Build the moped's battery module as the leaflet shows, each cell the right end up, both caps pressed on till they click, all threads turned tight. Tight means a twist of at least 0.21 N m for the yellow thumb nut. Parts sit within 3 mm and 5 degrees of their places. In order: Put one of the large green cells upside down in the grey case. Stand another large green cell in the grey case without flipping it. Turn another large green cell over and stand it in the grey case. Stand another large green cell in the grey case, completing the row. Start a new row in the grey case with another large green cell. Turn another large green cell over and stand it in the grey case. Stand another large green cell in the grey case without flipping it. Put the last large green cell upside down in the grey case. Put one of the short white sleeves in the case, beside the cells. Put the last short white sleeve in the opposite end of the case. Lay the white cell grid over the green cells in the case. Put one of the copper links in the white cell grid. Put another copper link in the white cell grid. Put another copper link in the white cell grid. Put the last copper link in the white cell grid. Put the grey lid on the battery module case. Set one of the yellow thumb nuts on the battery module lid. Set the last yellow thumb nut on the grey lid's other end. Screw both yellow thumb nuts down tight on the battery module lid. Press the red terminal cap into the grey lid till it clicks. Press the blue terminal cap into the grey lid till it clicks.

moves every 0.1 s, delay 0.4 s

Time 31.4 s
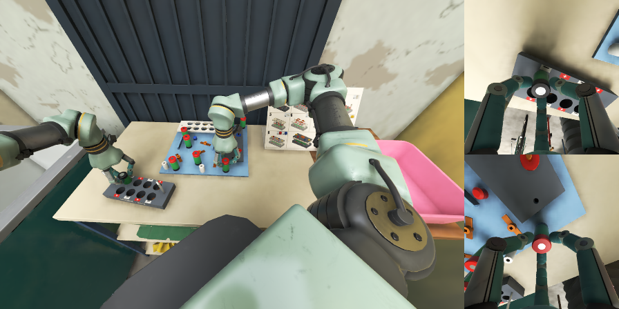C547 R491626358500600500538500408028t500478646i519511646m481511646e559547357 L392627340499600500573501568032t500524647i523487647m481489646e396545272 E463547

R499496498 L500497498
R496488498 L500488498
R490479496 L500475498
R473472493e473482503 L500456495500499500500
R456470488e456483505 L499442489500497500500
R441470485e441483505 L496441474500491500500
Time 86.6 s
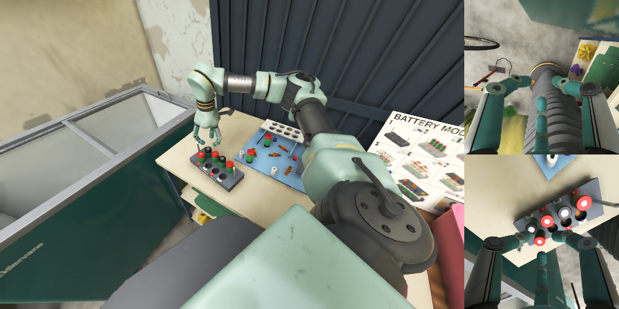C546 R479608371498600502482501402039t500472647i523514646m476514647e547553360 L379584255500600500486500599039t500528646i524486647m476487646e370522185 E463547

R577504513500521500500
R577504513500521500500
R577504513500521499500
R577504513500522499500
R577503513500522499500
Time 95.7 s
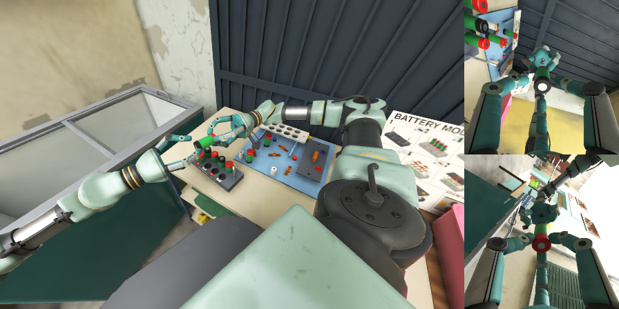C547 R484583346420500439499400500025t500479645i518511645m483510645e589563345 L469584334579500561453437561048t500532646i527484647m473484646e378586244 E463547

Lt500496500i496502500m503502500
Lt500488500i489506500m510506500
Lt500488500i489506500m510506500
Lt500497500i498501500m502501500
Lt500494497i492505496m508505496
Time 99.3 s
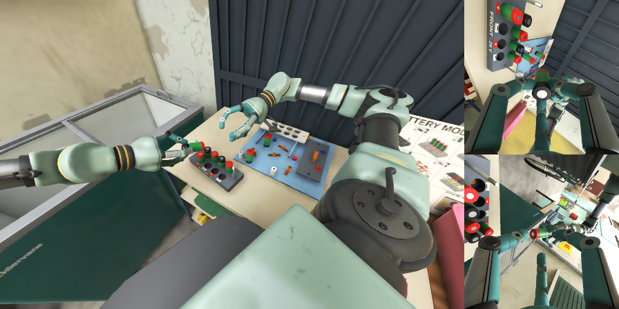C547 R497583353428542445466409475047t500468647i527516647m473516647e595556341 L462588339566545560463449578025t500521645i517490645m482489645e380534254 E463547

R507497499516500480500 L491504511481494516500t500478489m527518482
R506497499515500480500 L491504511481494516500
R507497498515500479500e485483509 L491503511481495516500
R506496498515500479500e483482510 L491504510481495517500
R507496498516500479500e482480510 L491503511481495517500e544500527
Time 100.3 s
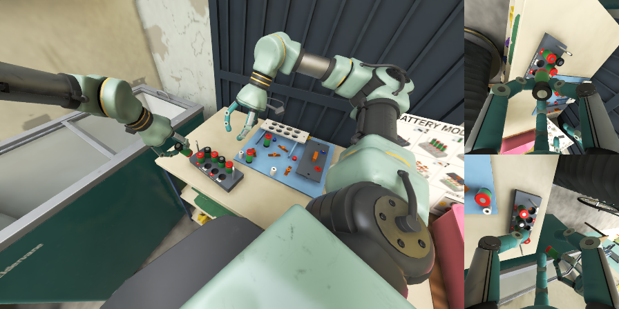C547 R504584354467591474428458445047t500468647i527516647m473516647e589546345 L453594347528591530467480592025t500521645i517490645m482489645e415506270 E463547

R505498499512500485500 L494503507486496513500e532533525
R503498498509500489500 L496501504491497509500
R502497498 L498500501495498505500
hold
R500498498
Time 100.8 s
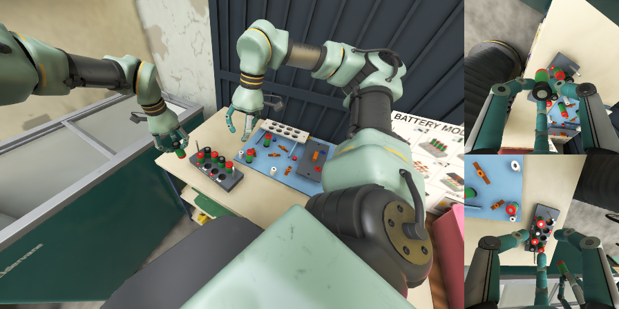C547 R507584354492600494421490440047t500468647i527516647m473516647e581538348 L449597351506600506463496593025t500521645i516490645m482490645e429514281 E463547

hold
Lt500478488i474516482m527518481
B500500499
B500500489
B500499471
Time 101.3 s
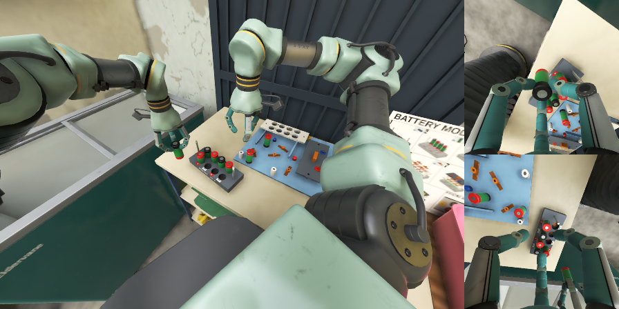C547 R508584354500600500420500440047t500468647i527516647m473516647e577535349 L448598352500600500461500592025t500521645i516490645m482490645e435520285 E463547

B500498453
R502499499500500500500 B500497446
B500497449
B500498463
B500499482
hold
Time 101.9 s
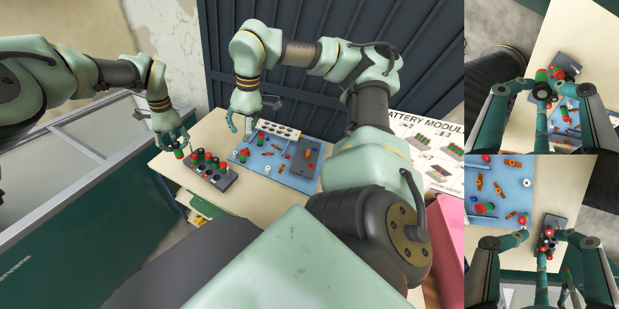C547 R508584354500600500420500440047t500468647i527516647m473516647e578535349 L448598353501600500461500592025t500521645i516490645m482490645e436520285 E463547

hold
hold
hold
hold
hold
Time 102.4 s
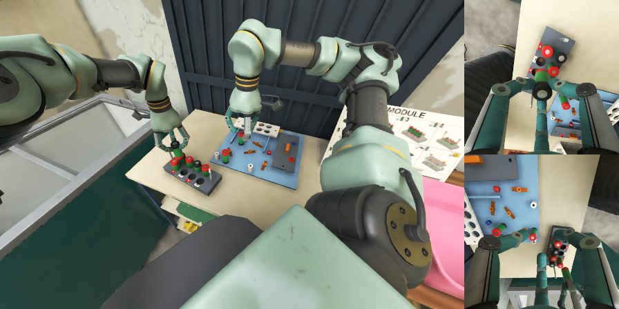C547 R507584354500600500420500440047t500468647i527516647m473516647e576535349 L447598352500600500461500592025t500521645i516490645m481490645e434519284 E463547

hold
hold
L499507497t500477488i475517483
L499517496e491517505
L499531495500500499500e484528508
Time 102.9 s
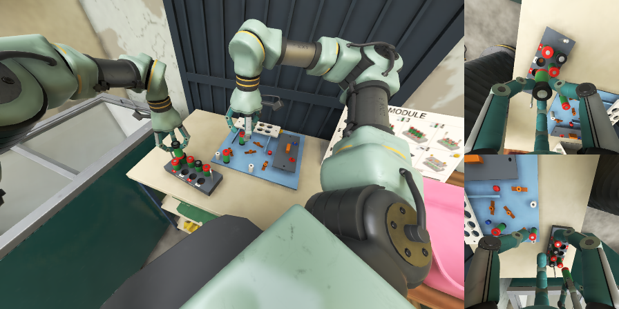C547 R508584354500600500420500440047t500468647i527516647m473516647e577535349 L448598352500600500461500592025t500521645i516490645m481490645e435520285 E463547

L498540495e479536508
L498543496e481541509
L499542497e485541508
L500538497e488540507
L500534497e491537506
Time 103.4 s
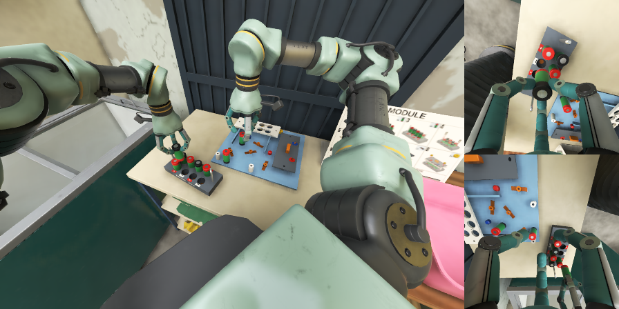C547 R508584354500600500420500440047t500468647i527516647m473516647e577535349 L448601352500600500461500592025t500521645i517490645m482490645e433523285 E463547

L500529498e494534505
L500526498e496532505
L500521498
L500517498
L500510498
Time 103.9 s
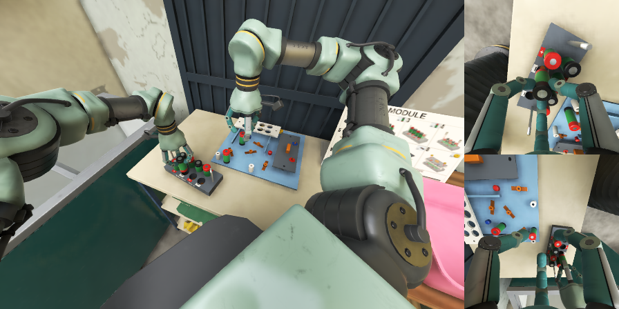C547 R508584354500600500420500440047t500468647i527516647m473516647e577535349 L448619351501600500461501592025t500521645i517490645m482490645e426536287 E463547

hold
hold
hold
Ri500499500 Lt500482491i481513488m521514487
Rt500504499i495497498m505497498 Lt500494498i493505497m507505497
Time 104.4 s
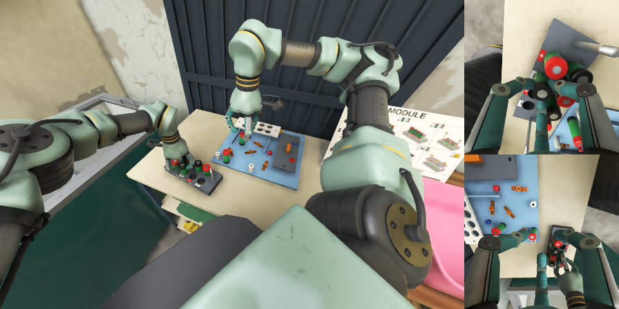C547 R508584354500600500420500440047t500468647i527516647m473516647e577535349 L448628352501600500461501592025t500521645i517490645m482490645e424545288 E463547

Rt500502500i498499500m502499500 Lt500501500i501500500m499500500
Rt500505499i494497498m506496498 Lt500502500i502499500m498499500
Rt500499501i501501501m499501501 Lt500503500i503499500m498499500
Rt500499501 Li502499500m498499500
hold
Li502499500
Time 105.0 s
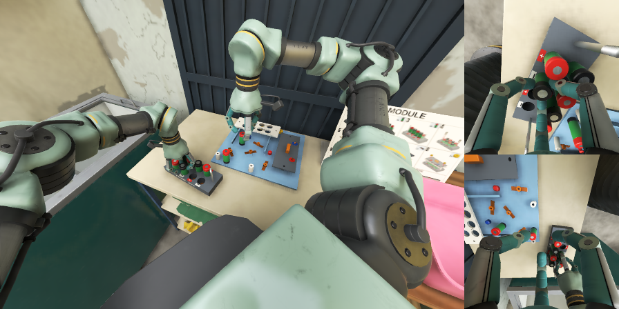C547 R508584355500600500420500440041t500470646i524514646m475514646e577535349 L447628352501600500461500592028t500523646i518490646m480489646e424545288 E463547

R500500499 L500497498i502498500
R497506502 L500488498
R492515507 L499475498t500501500i502499500m499499500
R485528514 L498457497t500502501i502499501
R479539519 L496443493i502499501m499499501
R475547524 L488441481500502500500m499499501
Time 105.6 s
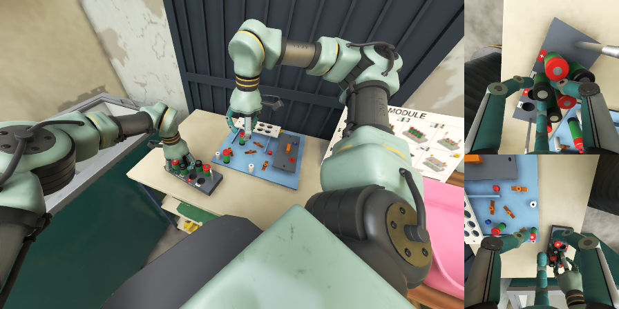C547 R508584354500600500420500440043t500470647i525515647m475515647e577535349 L448628352501600500461500592034t500525646i521488646m478488646e424545288 E463547

R473551525 L478447467500503500500
R473552526 L467461453500505500500
R473551525 L461472445500505500500
R477543521 L458480440499506500500
R483534516 L457483439499506500500
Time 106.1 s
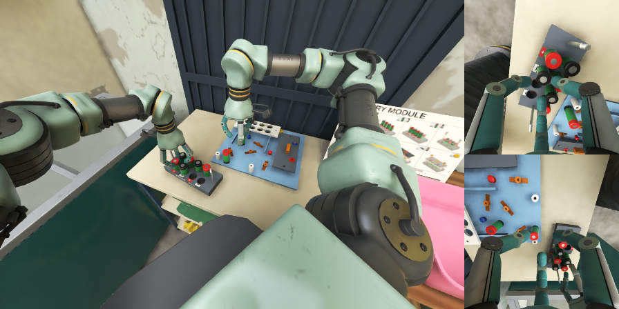C547 R503593359500600499420500440043t500470647i525515647m475515647e572539352 L447615351501600500461500592038t500527647i523486646m477487646e422535286 E463547

R490520510 L457485438499506500500
L457485438499506500500
R498502500 L457485438500506500500
R499499498501500500500 L457485438500506500500
L457485438499507500500
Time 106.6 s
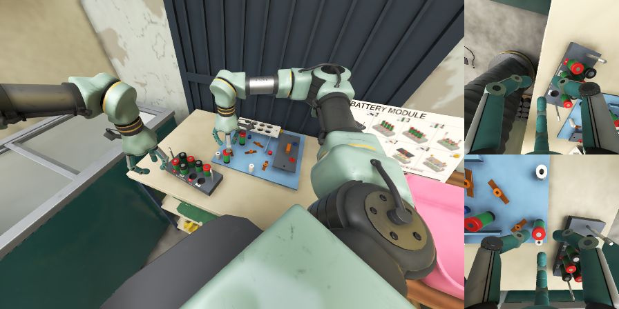C547 R493614370500600499420500440043t500470647i525515647m475515647e562548357 L432601331501600501467500595039t500527647i524486646m476486647e402520270 E463547

L456486439499507500500
L457485439499507500500
L457485439500506500500
R501498499 L457485439500506500500
L457485439500506500500
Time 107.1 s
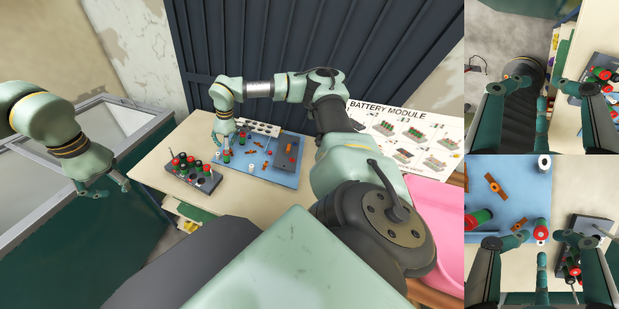C547 R492617371500600500420500440043t500470647i525515647m475515647e560549357 L416596307501600501475499597039t500527647i524486646m476486647e385513247 E463547

L457486439499506500500e483508430
L457486439499506501500e484517430
L457486439499506501500e487521430
L459486441499506501500e490525433
L465488449499505500500e493526444
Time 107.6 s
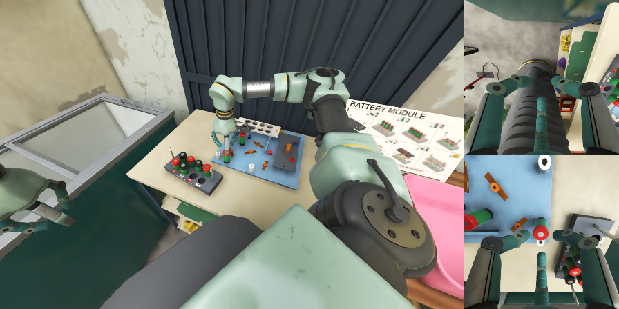C546 R492617372500600500420500440043t500470647i525515647m475515647e561549357 L399591284501600501484499599039t500527647i524486646m476486647e375511220 E463547

L472490460499504500500e497520458
L483493475
hold
hold
L500499499
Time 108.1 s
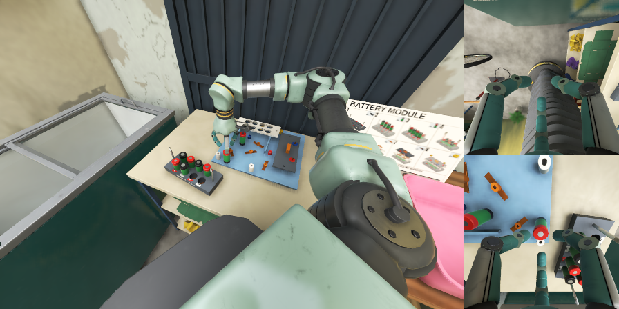C546 R492617372500600500420500440043t500470647i525515647m475515647e561549358 L382585261501600501492499600039t500527647i524486646m476486647e370519192 E463547

hold
hold
hold
hold
R501499500 L501498500
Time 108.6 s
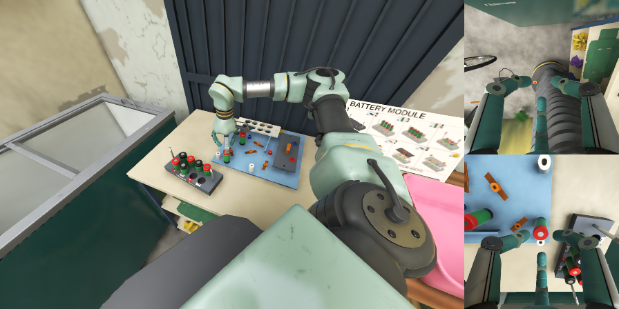C546 R492617372500600500420500440043t500470647i525515647m475515647e561549358 L378584255501600500494500600039t500527647i524486646m476486647e370522185 E463547

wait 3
R501499499
hold
hold
R502508499
R503517499
R503525500
R502526500e497511501
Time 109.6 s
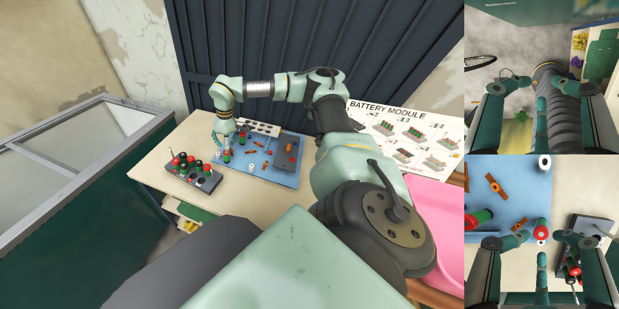C546 R492617372500600500420500440043t500470647i525515647m475515647e561549358 L378584255501600500494500600039t500527647i524486646m476486647e370522185 E463547

R501519500
hold
R500503499 L501499499
hold
hold
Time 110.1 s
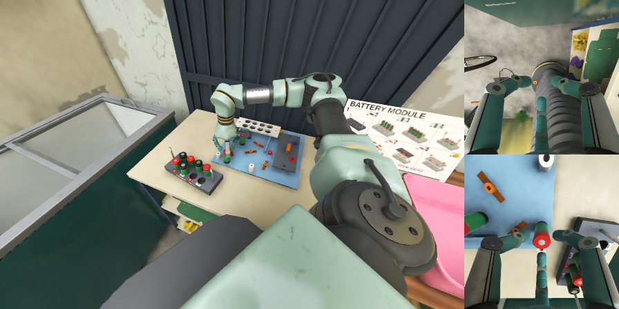C546 R492623372500600500420500440043t500470647i525515647m475515647e561553358 L378584255501600500494500600039t500527647i524486646m476486647e370522185 E463547

hold
Rt500510500i493496500m507496500
Rt500504499i497498499m503498499
Rt500512495i486492494m514492494
Rt500506500i496497500m504497500
Rt500499501i502501501m498501501
Rt500507497i490494496m510494496
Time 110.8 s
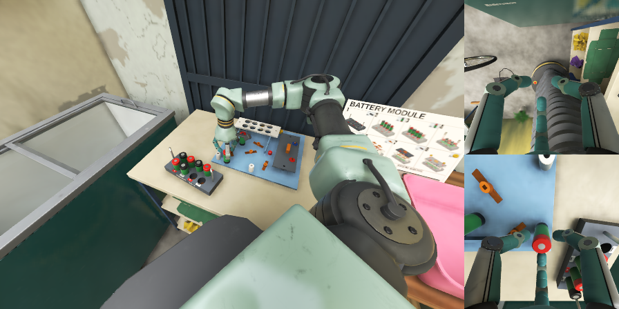C546 R492626372500600500420500440043t500470647i525515647m475515647e560554358 L378584256501600500494500600039t500527647i524486646m476486647e370522185 E463547

Rt500517490i478487486m523487486
Rt500523487i472484480m529483480
R501493499i473485481m528484481
R500482499t500521489
R497467496500497500500i474485483
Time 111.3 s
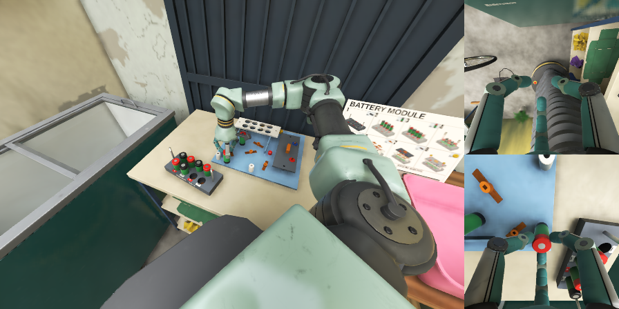C546 R492626372500600500420500440028t500478646i519511646m480512646e560554358 L378584256501600500494500600039t500527647i524486646m476486647e370522185 E463547

R491453492500492500500
R484449487500486500500
R477454482500480500500
R473462479500476500500
R471469477500474500500
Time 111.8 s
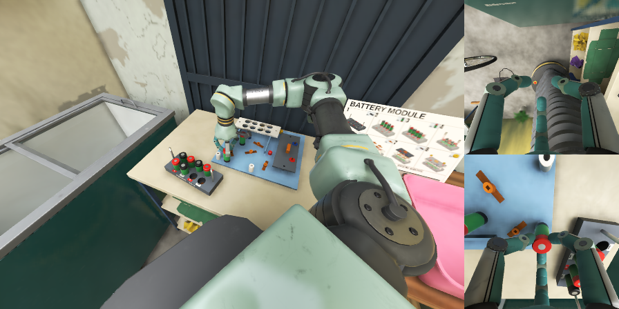C546 R492623372500600500420500439025t500480645i518510645m482511645e561552358 L378584255500600500494500600039t500527647i524486646m476486647e370522185 E463547

R471471477500474500500
R471471478500474500500
R471471478500474500500
R471471478500474500500
R471472477500474500500
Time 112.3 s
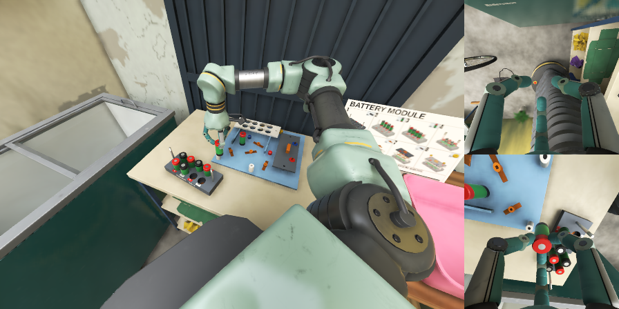C546 R484606366500600500438500421025t500480645i518510645m482511645e554543358 L378584256501600500494500600039t500527647i524486646m476486647e370522185 E463547

R471472477500474500500
R471472477500475500500t500520489i473486482
R471472478500475501500
R473482479500476501500
R476500481500477501500
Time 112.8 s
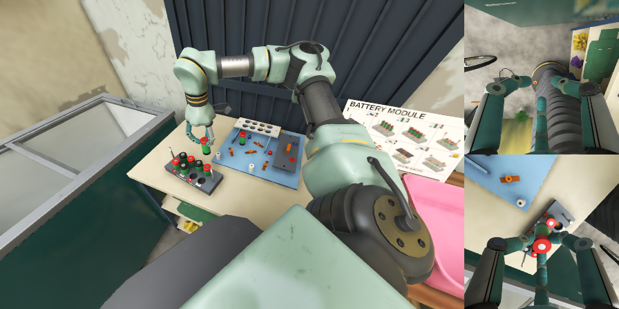C546 R472596357500600500469500405025t500480645i518510645m482511645e543535358 L378584255501600500494500600039t500527647i524486646m476486647e370522185 E463547

R482519485500482500500
R489530491
R496528496
R500518498
hold
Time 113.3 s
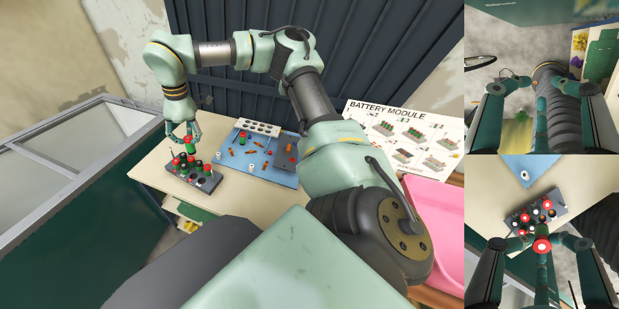C546 R461588349500600501503501400025t500480645i518510645m482511645e532529356 L378584256501600500494500600039t500527647i524486646m476486647e370522185 E463547

hold
hold
hold
hold
hold
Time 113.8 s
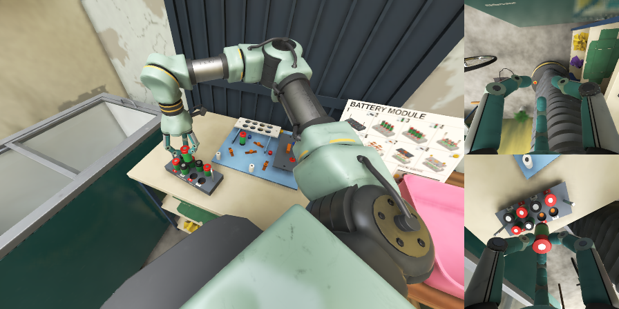C546 R458597347500600500512500401025t500480645i518510645m482511645e528534357 L378584255501600500494500600039t500527647i524486646m476486647e370522185 E463547

R502499500
R502499501i473486483m528485481
hold
hold
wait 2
R501507499
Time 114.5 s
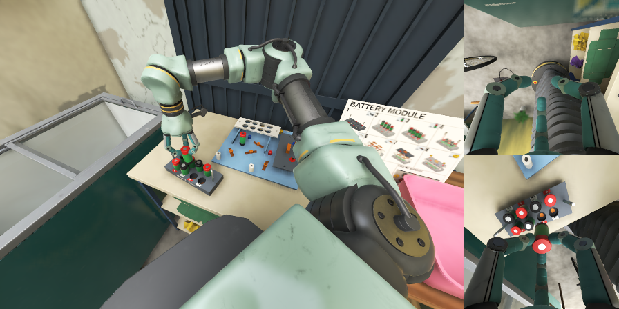C546 R458597347500600500512500401025t500480645i518510645m482511645e528534357 L378584255501600500494500600039t500527647i524486646m476486647e370522185 E463547

R501516499499500500500
R501530499
R501539500
R502543500
R502542500
R502538500e496521502
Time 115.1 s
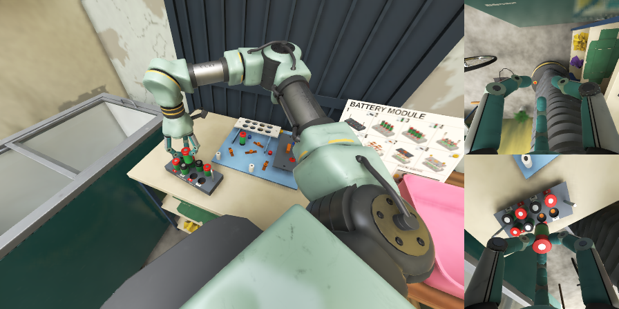C546 R458600347500600500512500401025t500480645i518511645m482511645e528535358 L378584255501600500494500600039t500527647i524486646m476486647e370522185 E463547

R501533499
R501529499
R501526499
R501522499
R501517499t500520490i473487483m529486481
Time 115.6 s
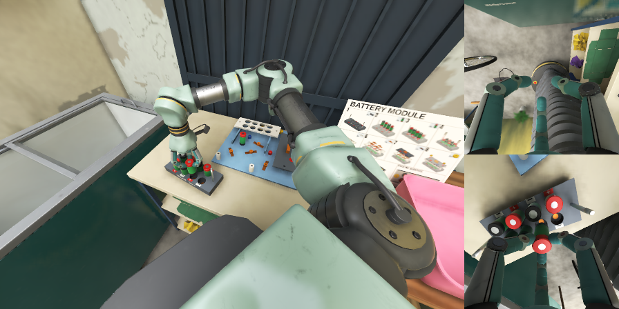C546 R458616347500600499512499401025t500480645i518511645m482511645e527545359 L378584255501600500494500600039t500527647i524486646m476486647e370522185 E463547

R501510500
hold
hold
R502499499
hold
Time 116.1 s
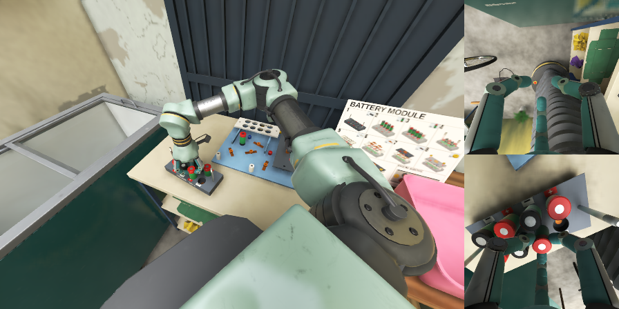C546 R458626347500600499512499401025t500480645i518511645m482511645e526551359 L378584255501600500494500600039t500527647i524486646m476486647e370522185 E463547

hold
Rt500510496i485493493m516492492
Rt500501500i499500500m501500500
Rt500499500i501501500m499501500
Rt500498500i502501500m498501500
Rt500498499
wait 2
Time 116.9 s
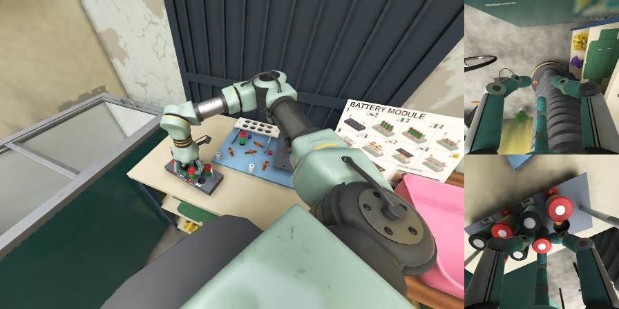C546 R458627347500600499512499401027t500479645i518511645m481512645e526552359 L378584255501600500494500600039t500527647i524486646m476486647e370522185 E463547

hold
R501493500
R501482500
R502466501
R504449503
R513446512t500498501i502501500m499501500
R527456526t500497502i503501501m498501501
